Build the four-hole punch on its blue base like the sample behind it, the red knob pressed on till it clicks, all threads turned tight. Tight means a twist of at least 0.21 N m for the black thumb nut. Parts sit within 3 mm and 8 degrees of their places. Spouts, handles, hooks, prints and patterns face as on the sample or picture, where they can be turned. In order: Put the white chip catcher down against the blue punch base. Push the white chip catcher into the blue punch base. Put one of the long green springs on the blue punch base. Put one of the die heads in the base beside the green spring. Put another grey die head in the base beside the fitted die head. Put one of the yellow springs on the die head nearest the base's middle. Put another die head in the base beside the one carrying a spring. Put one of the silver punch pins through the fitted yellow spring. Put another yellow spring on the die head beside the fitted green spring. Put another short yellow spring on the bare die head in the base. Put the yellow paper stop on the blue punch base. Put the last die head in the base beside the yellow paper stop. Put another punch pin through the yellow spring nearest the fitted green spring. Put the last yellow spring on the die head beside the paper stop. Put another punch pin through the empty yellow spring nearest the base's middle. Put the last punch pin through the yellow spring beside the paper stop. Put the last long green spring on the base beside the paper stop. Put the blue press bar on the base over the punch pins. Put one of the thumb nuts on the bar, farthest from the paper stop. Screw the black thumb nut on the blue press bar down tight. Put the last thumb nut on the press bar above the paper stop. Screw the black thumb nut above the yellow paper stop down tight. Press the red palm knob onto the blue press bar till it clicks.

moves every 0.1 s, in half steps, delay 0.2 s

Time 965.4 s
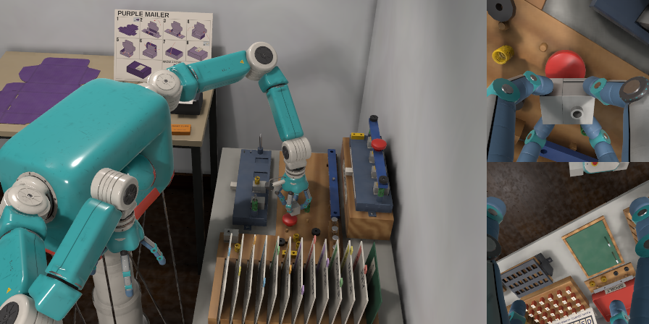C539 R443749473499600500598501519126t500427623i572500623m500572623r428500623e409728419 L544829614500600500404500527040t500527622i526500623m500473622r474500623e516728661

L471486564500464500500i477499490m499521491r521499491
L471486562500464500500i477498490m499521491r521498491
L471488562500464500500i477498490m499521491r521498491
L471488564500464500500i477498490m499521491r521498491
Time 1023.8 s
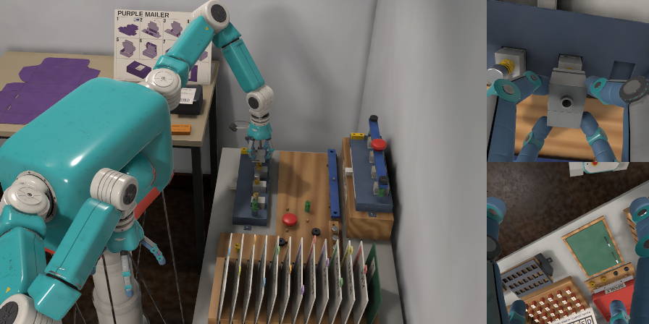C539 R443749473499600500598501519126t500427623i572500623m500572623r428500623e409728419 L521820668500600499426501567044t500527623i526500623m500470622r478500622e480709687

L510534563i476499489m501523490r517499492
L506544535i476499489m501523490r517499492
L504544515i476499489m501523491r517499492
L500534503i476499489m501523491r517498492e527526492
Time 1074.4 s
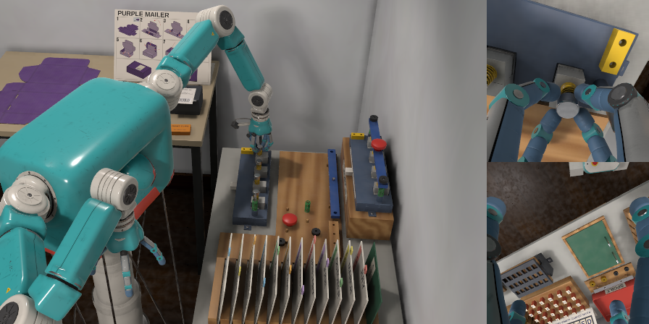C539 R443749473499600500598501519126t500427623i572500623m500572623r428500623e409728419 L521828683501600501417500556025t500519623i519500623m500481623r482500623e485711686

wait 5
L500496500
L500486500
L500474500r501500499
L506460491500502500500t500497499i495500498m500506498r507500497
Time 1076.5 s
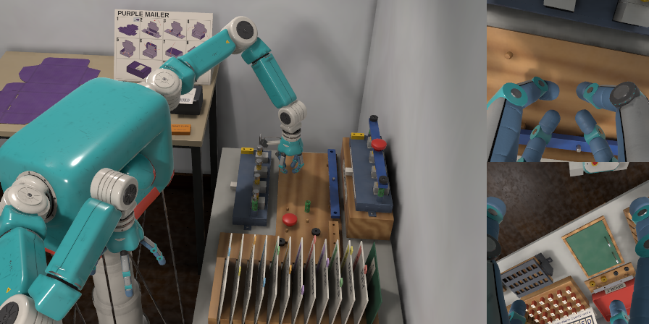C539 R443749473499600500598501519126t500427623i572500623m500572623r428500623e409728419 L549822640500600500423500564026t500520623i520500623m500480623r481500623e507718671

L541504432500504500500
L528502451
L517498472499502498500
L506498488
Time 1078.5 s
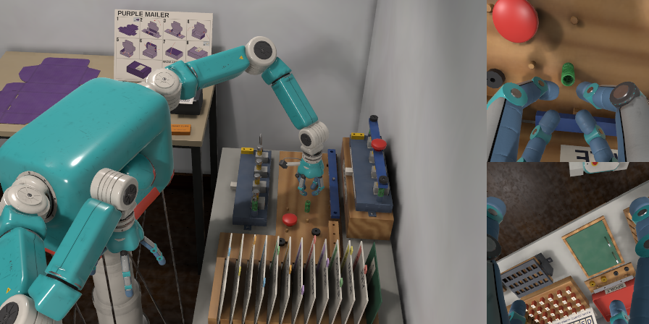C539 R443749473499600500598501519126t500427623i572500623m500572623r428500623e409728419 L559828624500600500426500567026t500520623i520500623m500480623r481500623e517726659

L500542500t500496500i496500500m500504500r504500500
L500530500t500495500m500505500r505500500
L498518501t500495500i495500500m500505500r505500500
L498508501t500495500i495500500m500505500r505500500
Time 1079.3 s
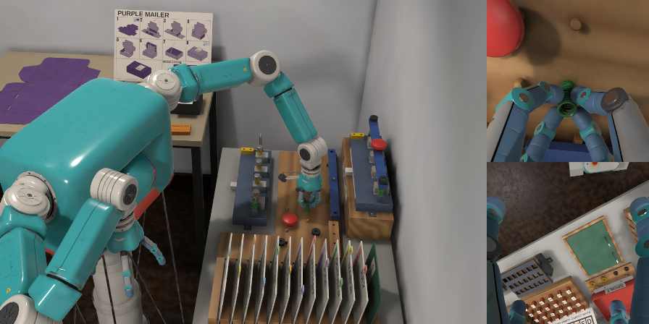C539 R443749473499600500598501519126t500427623i572500623m500572623r428500623e409728419 L559840624500600500426500567014t500513624i514500624m500485624r487500624e520733655

Lt500490494i486500491m500516491r515500491
Lt500490494i486500492
hold
hold
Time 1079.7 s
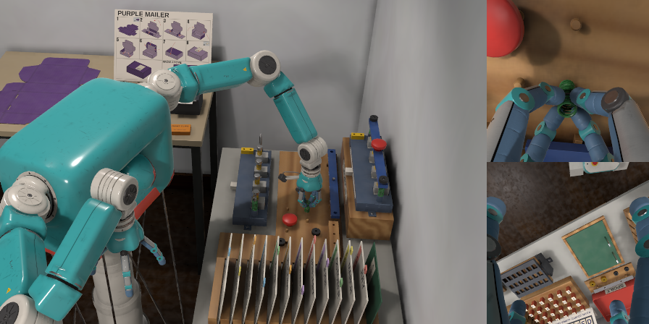C539 R443749473499600500598501519126t500427623i572500623m500572623r428500623e409729419 L559840624500600500426500567012t500512623i513500622m500487623r488500623e520733655

hold
L498484501t500491495
L497468502
L493450510
L487438522500498500500
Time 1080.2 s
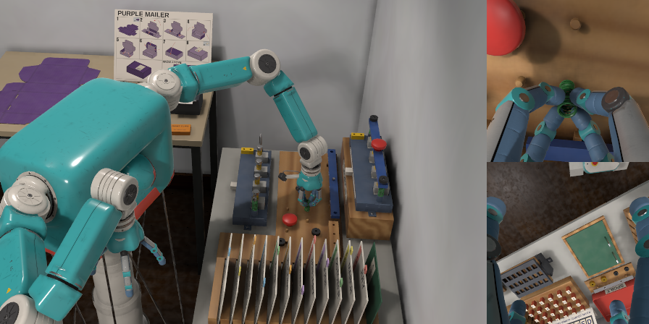C539 R443749473499600500598501519126t500427623i572500623m500572623r428500623e409729419 L559837624500600500426500567012t500512623i513500622m500487623r488500623e519731656

L472446553
L459458578
L451466592e447462560
L453468590
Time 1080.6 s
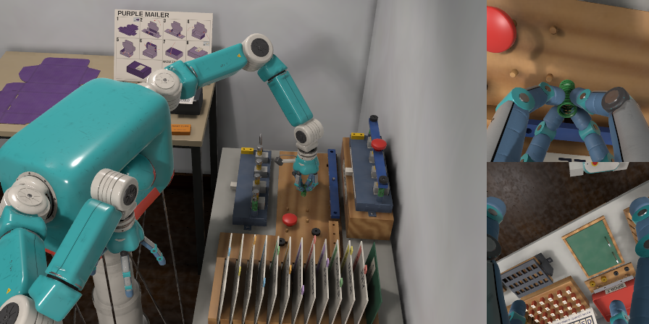C539 R443749473499600500598501519126t500427623i572500623m500572623r428500623e409729419 L553826635500600500425500566012t500512623i513500622m500487623r488500623e511722667

L453468590
L451468592
L451466592
L453466590
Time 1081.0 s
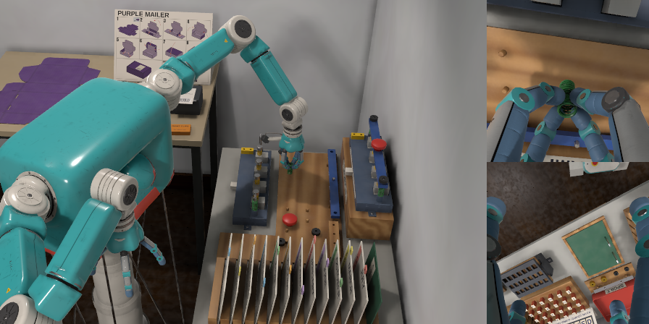C539 R443749473499600500598501519126t500427623i572500623m500572623r428500623e409728419 L543819655500600500425500566012t500512623i513500622m500487623r488500623e497714679

L453468588
L453468590
L453468590
L453468588501500502500
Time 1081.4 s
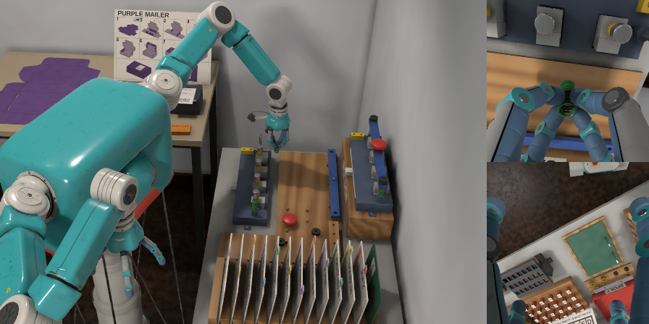C539 R443749473499600500598501519126t500427623i572500623m500572623r428500623e409728419 L533812675500600500425500566012t500512623i513500622m500487623r488500623e482708687

L456474581e445486514
L463484568
L480500540
L492514516
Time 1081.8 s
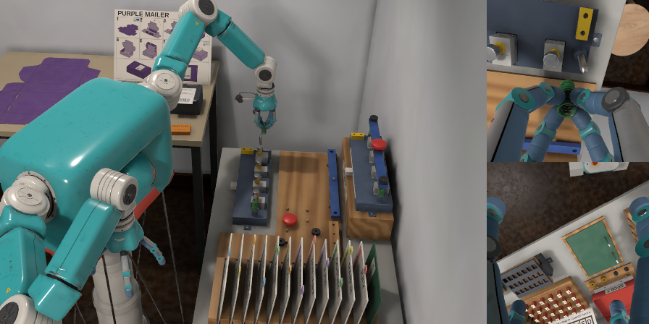C539 R443749473499600500598501519126t500427623i572500623m500572623r428500623e409729419 L523807692500600500425500566012t500512623i513500622m500487623r488500623e470704690

L500512503
hold
hold
hold
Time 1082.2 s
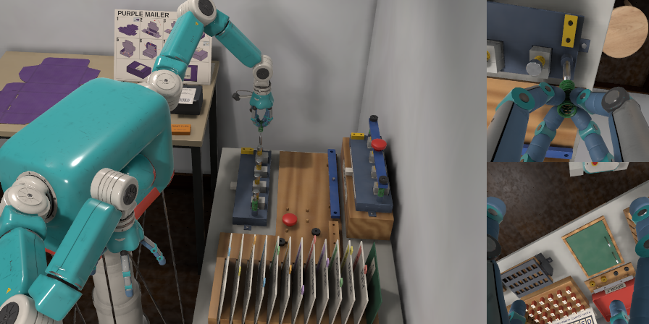C539 R443749473499600500598501519126t500427623i572500623m500572623r428500623e409728419 L522809694499600500425500566012t500512623i513500622m500487623r488500623e471705689

hold
hold
L500498497
L500498497
hold
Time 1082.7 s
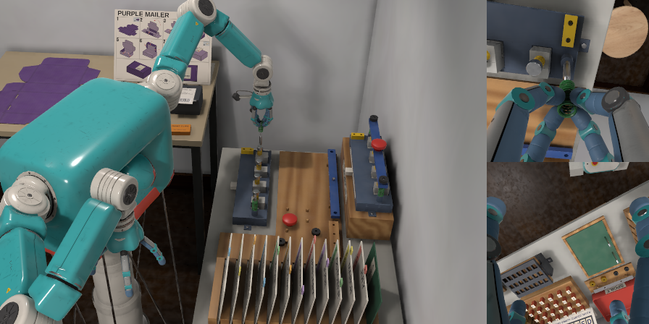C539 R443749473499600500598501519126t500427623i572500623m500572623r428500623e409728419 L522809694499600500425500566012t500512623i513500622m500487623r488500623e471705689

hold
L498506501499500498500
L500514503t500491496r515500492
L500520503
L498522501
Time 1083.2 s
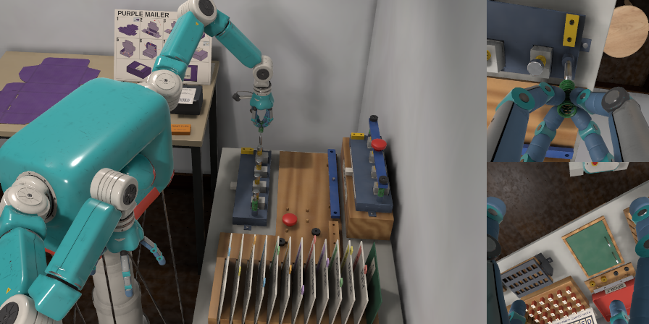C539 R443749473499600500598501519126t500427623i572500623m500572623r428500623e409728419 L523811694500600500425500566012t500512623i513500622m500487623r488500623e472705689

L499526498
L500530500
L500538500502502499500
L498542501
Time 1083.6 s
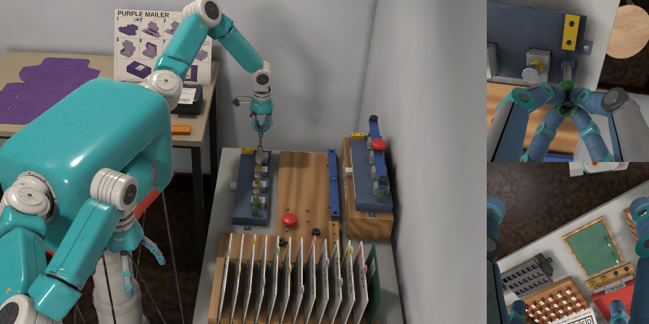C539 R443749473499600500598501519126t500427623i572500623m500572623r428500623e409728419 L523816694500600500425500566012t500512623i513500622m500487623r488500623e477707688

L498536501500500500500
L500530500
L498522501
L500512500
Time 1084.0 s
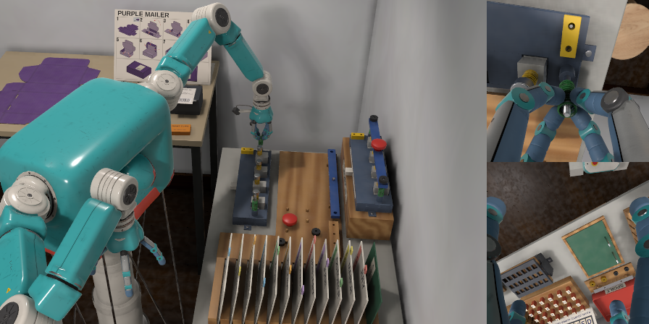C539 R443749473499600500598501519126t500427623i572500623m500572623r428500623e409728419 L523825694500600500426500567012t500512623i513500622m500487623r488500623e484711686

L500504500
hold
hold
Lt500493496i490500495m500511494r511500493
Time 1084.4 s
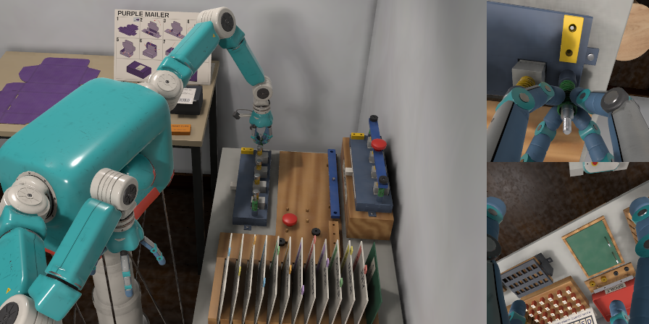C539 R443749473499600500598501519126t500427623i572500623m500572623r428500623e409728419 L523828694500600500426500567012t500512623i513500622m500487623r488500623e486712686

Lt500498499i497500499m500504498r504500498
Lt500501500i501500500m500499500r499500500
Lt500502500i502500500m500498500r498500500
Lt500503500i503500500m500497500r497500500
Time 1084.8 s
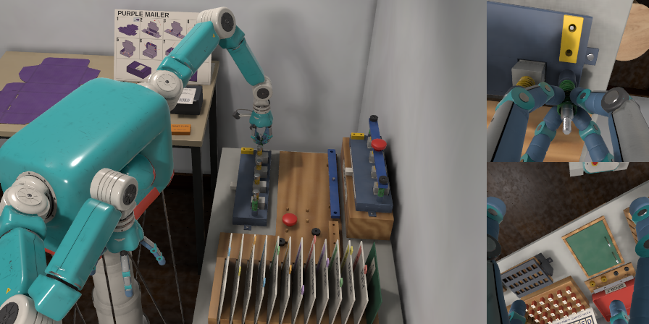C539 R443749473499600500598501519126t500427623i572500623m500572623r428500623e409729419 L523828694500600500426500567013t500513623i514500623m500486623r487500623e486712686

Lt500504500i504500500m500496500r496500500
Lt500505500i505500500m500496500r495500500
Li503500500
hold
hold
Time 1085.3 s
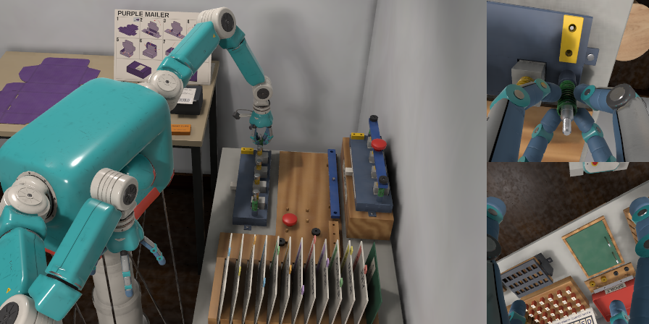C539 R443749473499600500598501519126t500427623i572500623m500572623r428500623e409728419 L523828694500600500426500567023t500518623i519500623m500482623r482500623e486712686

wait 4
L498496501
L498484501
L499470498
L500446497499498498500
L508430497497494500500t500504500i505500500m500495500r495500500
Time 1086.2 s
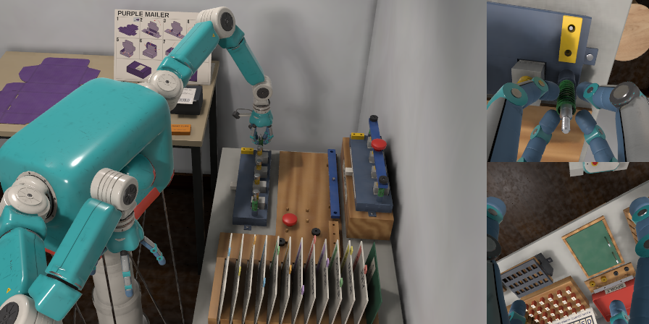C539 R443749473499600500598501519126t500427623i572500623m500572623r428500623e409728419 L523826694500600500426500567025t500519623i519500623m500481623r481500623e483711687

L522442489494484499500t500513500i513500500m500487500r487500500
L539464478493474498500t500514500i514500500m500485500r486500500
L548488474492468499500m500489500r489500500
L551504474490464497500
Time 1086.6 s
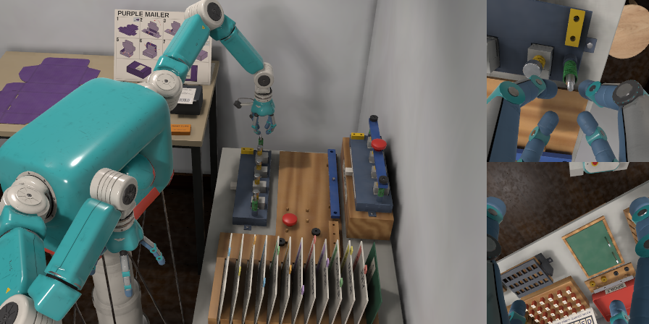C539 R443749473499600500598501519126t500427623i572500623m500572623r428500623e409728419 L526814692502600497420503560041t500528623i527500623m500473623r473500623e477707688

L550512473492464496500
L548512474492464496500
L548510474492466493500
L548510474494466492500
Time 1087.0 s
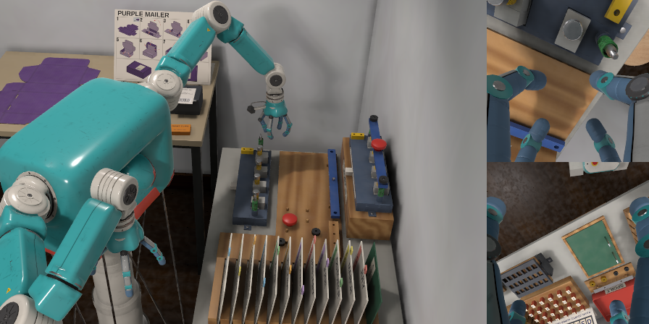C539 R443749473499600500598501519126t500427623i572500623m500572623r428500623e409728419 L537815686505600492407507536055t500534623i534500623m500465623r466500623e485710686

L548512474494466492500
L548512474494464492500
L548510474494464492500
L548510474494466492500
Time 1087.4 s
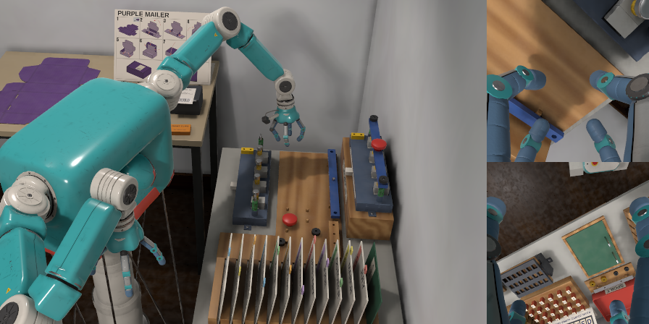C539 R443749473499600500598501519126t500427623i572500623m500572623r428500623e409728419 L549818680513599489401514510056t500534623i534500623m500465623r465500623e492714683

L548510474494466492500
L547512472493466490500
L548512474493466490500
L548510474494466492500
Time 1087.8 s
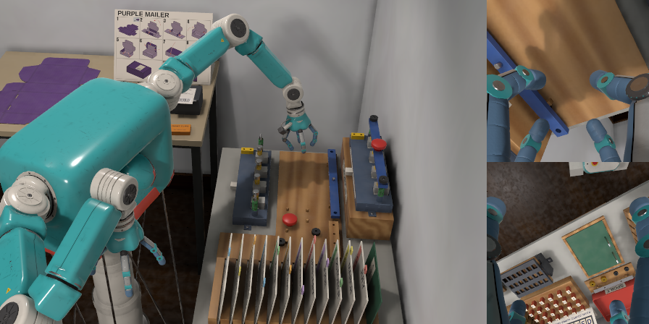C539 R443749473499600500598501519126t500427623i572500623m500572623r428500623e409728419 L560821674522597490404520482056t500534623i534500623m500465623r465500623e498718679

L548510474496464491500
L547510472496464491500
L548510471494464492500
L548510474494466492500
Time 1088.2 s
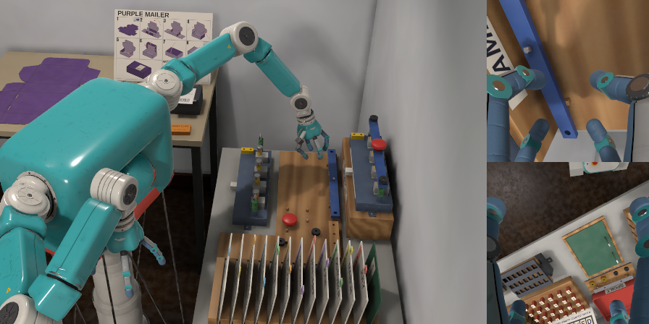C539 R443749473499600500598501519126t500427623i572500623m500572623r428500623e409728419 L571824668531595493413525456056t500534623i534500623m500465623r465500623e506721673

L537508480495472494500
L526504485496480495500
L512502493
hold
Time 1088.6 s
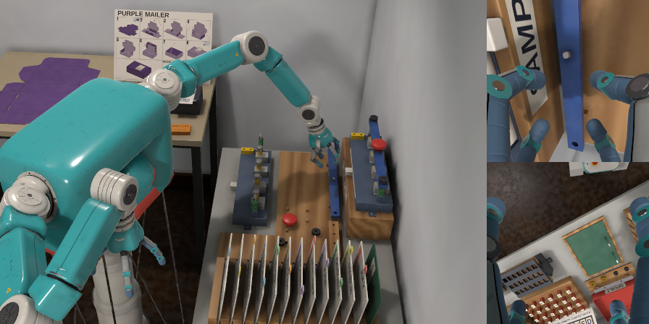C539 R443749473499600500598501519126t500427623i572500623m500572623r428500623e409728419 L581827663537593497427526437056t500534623i534500623m500465623r465500623e512724666

hold
hold
L498496501500498500500
hold
hold
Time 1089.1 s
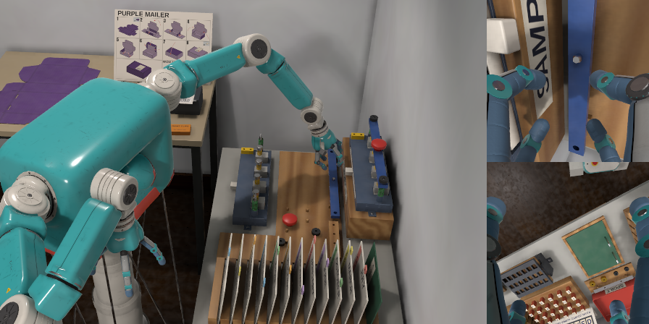C539 R443749473499600500598501519126t500427623i572500623m500572623r428500623e409728419 L582827663537593497429527435056t500534623i534500623m500465623r465500623e512724666

Le491508512
Le487518520
Le487520520
Le488516517
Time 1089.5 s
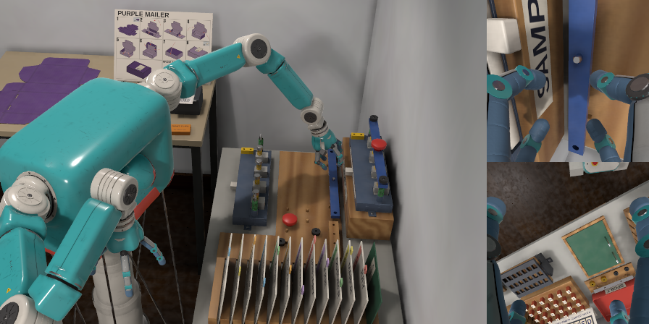C539 R443749473499600500598501519126t500427623i572500623m500572623r428500623e409729419 L582827662537593497429527434056t500534623i534500623m500465623r465500623e511726668

Le488516517
Le489518516
Re502500499 Le488520514
Re502500499 Le486520515
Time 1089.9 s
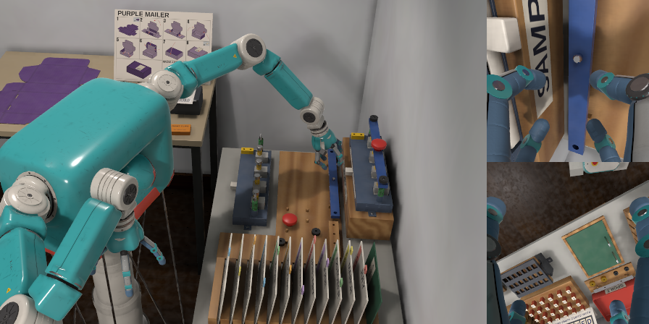C539 R443749473499600500598501519126t500427623i572500623m500572623r428500623e409728419 L582827662537593497429526434056t500534623i534500623m500465623r465500623e508729672

Re502500499 Le487520512
Le488520511
Le488522511
Le488526511
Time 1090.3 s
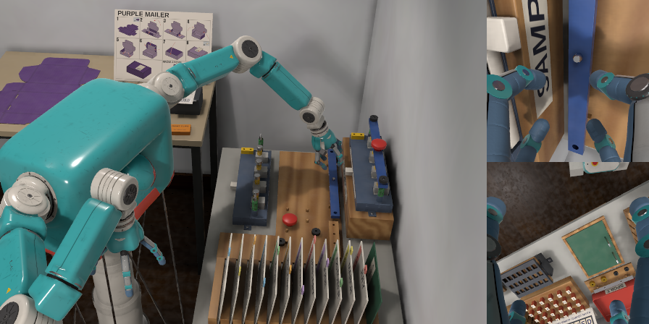C539 R443749473499600500598501519126t500427623i572500623m500572623r428500623e409728419 L582827663537593497429527435056t500534623i534500623m500465623r465500623e505733675

Le484522512
Le487524510
Le489528508
Le484528509
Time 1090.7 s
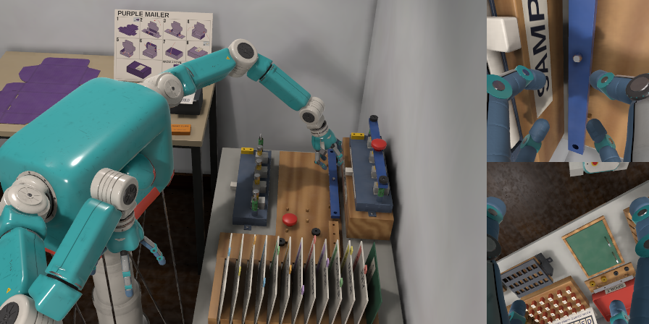C539 R443749473499600500598501519126t500427623i572500623m500572623r428500623e409729419 L582827663537593497429526435056t500534623i534500623m500465623r465500623e502738677

Le488528507
Le485530506
hold
hold
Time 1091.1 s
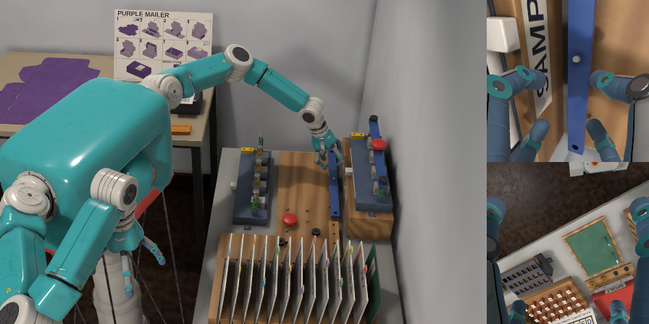C539 R443749473499600500598501519126t500427623i572500623m500572623r428500623e409728419 L582827663537593497429526435056t500534623i534500623m500465623r465500623e499745679

hold
hold
L500510500
L501526502
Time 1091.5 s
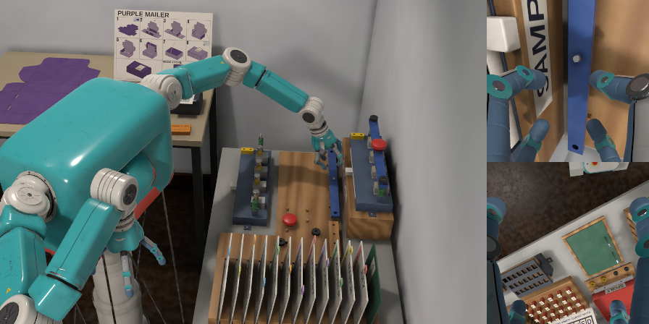C539 R443749473499600500598501519126t500427623i572500623m500572623r428500623e409728419 L582827662537593497429526435056t500534623i534500623m500465623r465500623e498745679

L503546500
L503558500
L500552500
L498538501
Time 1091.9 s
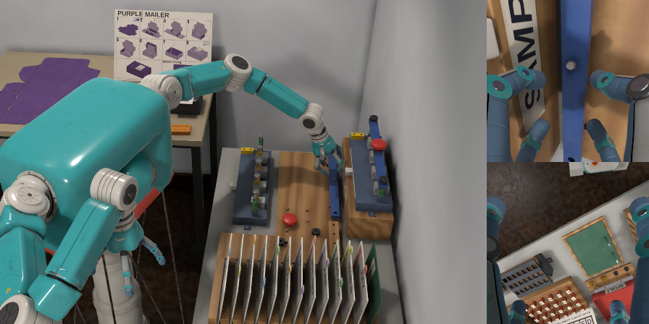C539 R443749473499600500598501519126t500427623i572500623m500572623r428500623e409729419 L582837662537593497429526435056t500534623i534500623m500465623r465500623e500753676

L494522502
L490512500
L484504502
L481498502
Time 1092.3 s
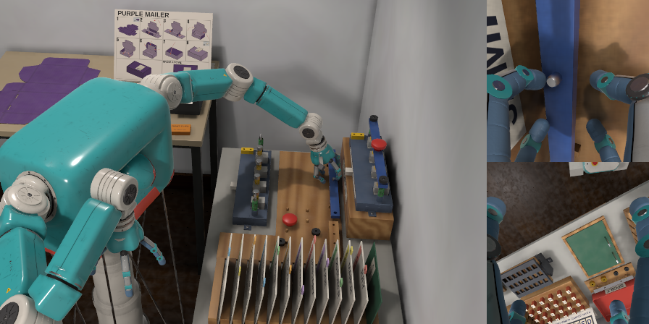C539 R443749473499600500598501519126t500427623i572500623m500572623r428500623e409728419 L581843663537593497429527435056t500534623i534500623m500465623r465500623e500757674

L486488501498502501500i499500500
L496478498500502503500
L509470486501500512500
L516468471501500522500
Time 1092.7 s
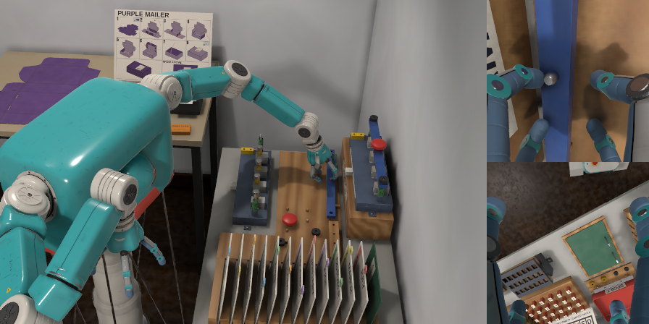C539 R443749473499600500598501519126t500427623i572500623m500572623r428500623e409728419 L579841663537593497429526435056t500534623i535500623m500465623r465500623e498754676

L514472469501500522500
L510478477500500517500
L504486489500500510500
hold
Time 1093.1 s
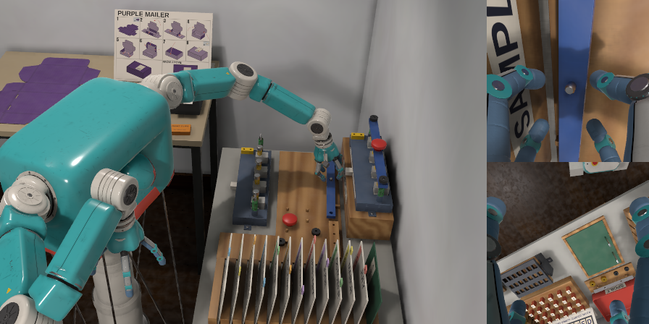C539 R444749473499600500598501519126t500427623i572500623m500572623r428500623e409728419 L582836657523597498426516435056t500534623i535500623m500465623r465500623e505754670

hold
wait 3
L498498504
hold
hold
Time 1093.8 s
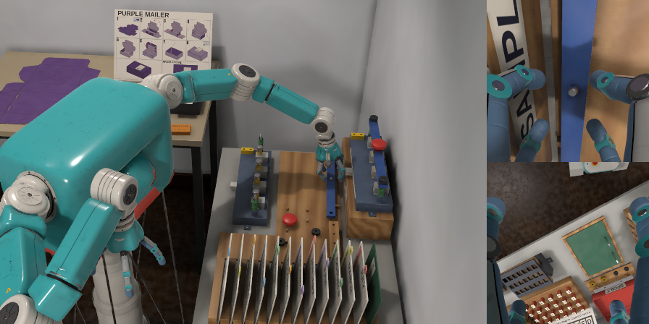C539 R443749473499600500598501519126t500427623i572500623m500572623r428500623e409728419 L582835656521598497425514435056t500534623i535500623m500465623r465500623e505754670

hold
L499506498501502494500
L499516498503504490500
L499528498502504493500
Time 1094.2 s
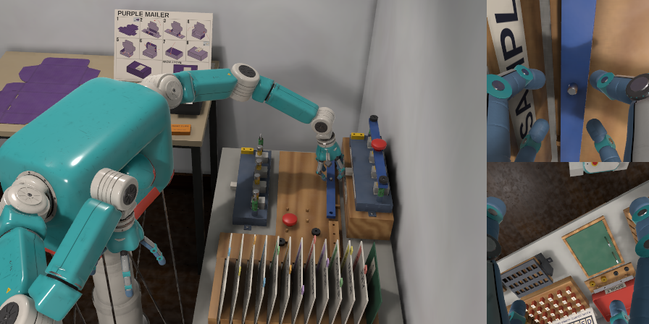C539 R443749473499600500598501519126t500427623i572500623m500572623r428500623e409728419 L582835657522598498425515435056t500534623i535500623m500465623r465500623e505754670

L499534498t500496500i496500500m500504500r504500500
L498530501t500495500i495500500m500505500r505500500
L498520501t500495500i495500500m500505500
Lt500495500i495500500m500505500r504500500
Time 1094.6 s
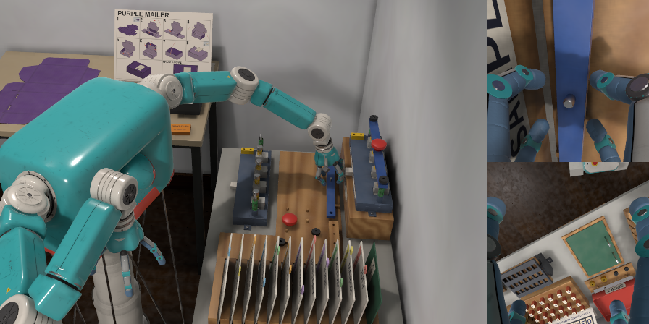C539 R443749473499600500598501519126t500427623i572500623m500572623r428500623e409728419 L582842656525597498425519437052t500532623i533500623m500467623r467500623e504758668

L500500500t500501500i495500500m500505500r504500500
Lt500501500i495500500m500505500r504500500
Lt500498500i499500500m500501500r501500500
Lt500486495i485500494m500515494r515500494
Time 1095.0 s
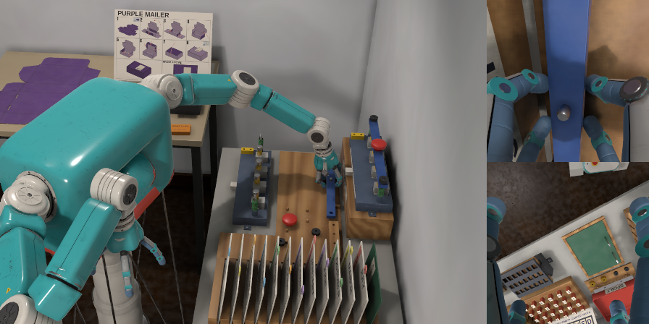C539 R443749473499600500598501519126t500427623i572500623m500572623r428500623e409728419 L582844656525597498425519437045t500530623i528500623m500472623r471500623e505759667

Lt500476489i471500485m500529485r530500485
Lt500472485i464500477m500537477r537500478
L498496501m500535478
L498494501i466500479m500534479r534500479
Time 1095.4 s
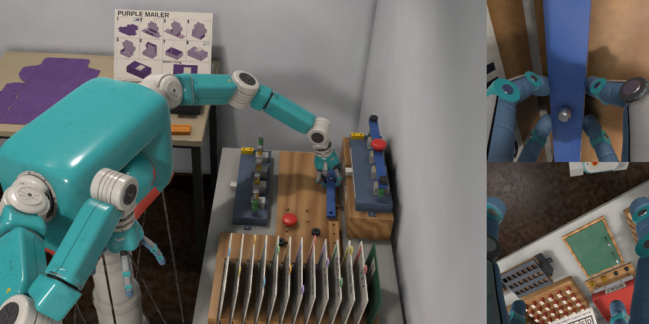C539 R443749473499600500598501519126t500427623i572500623m500572623r428500623e409728419 L582844656525597498425519437038t500526622i525500622m500475622r474500622e505759667

L498484501
L496470501
L480456500
L458446497
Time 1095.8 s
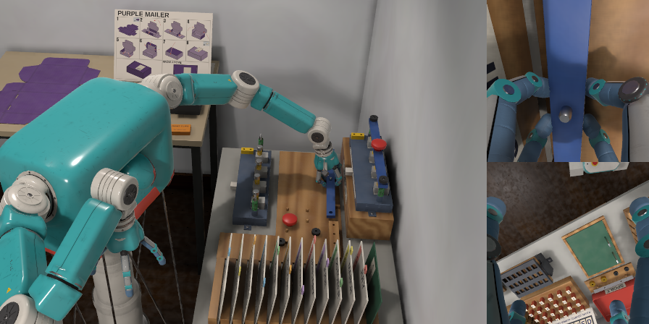C539 R444749473499600500598501519126t500427623i572500623m500572623r428500623e409728419 L582843656525597498425519437037t500525622i525500622m500475622r475500622e504758669

L435444494498498501500
L417450492500498503500
L408452491500498503500
L408452491500498503500
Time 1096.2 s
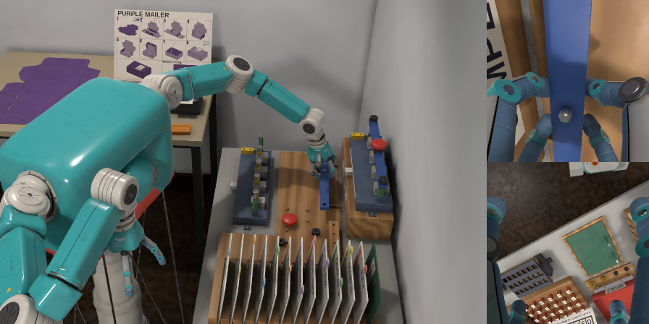C539 R443749473499600500598501519126t500427623i572500623m500572623r428500623e409728419 L571833655525597498425518436037t500525622i525500622m500475622r475500622e497745681

L410452490
L410454490500500503500
L416456491498498504500
L427460492
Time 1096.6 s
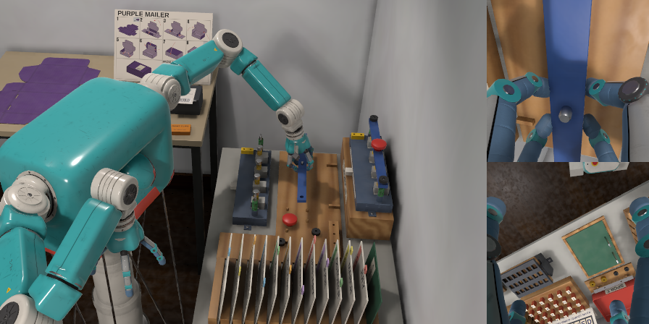C539 R443749473499600500598501519126t500427623i572500623m500572623r428500623e409728419 L551823654523597499425517436037t500525622i525500622m500475622r475500622e489725687

L448472494500500503500
L468482497
L484490499i467501480r534501479
hold
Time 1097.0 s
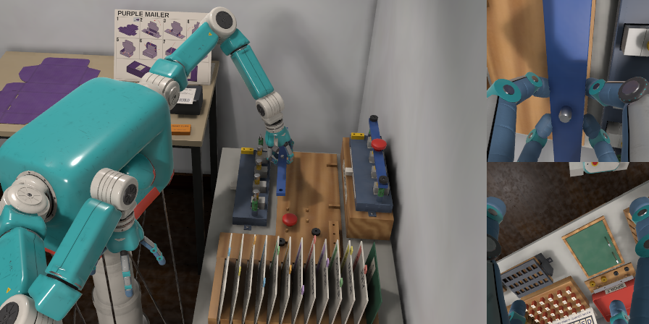C539 R443749473499600500598501519126t500427623i572500623m500572623r428500623e409728419 L537816652521598499426515435037t500525622i524500622m500475622r475500622e486712686

Li467501480r534501479
Li467501480r534501479
Li467501480r534501479
Li467501480r534501479
L500494500i467501480r534501479
